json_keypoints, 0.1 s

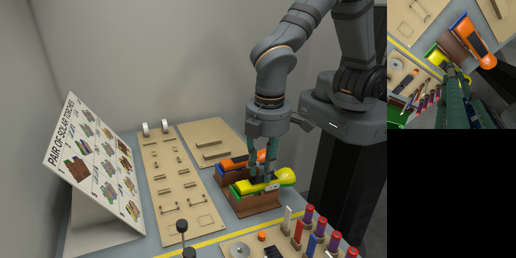R 453 185 898, -3 -3 -100, -3 -100 3, 32. Base. Camera 768 640 1324, -25 -84 -48, -95 31 -6
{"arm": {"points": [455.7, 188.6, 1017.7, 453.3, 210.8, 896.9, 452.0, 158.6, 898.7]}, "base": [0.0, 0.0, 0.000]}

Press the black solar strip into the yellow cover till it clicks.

{"arm": {"points": [452.8, 187.6, 1016.6, 453.2, 205.0, 896.6, 452.3, 169.0, 896.7]}}
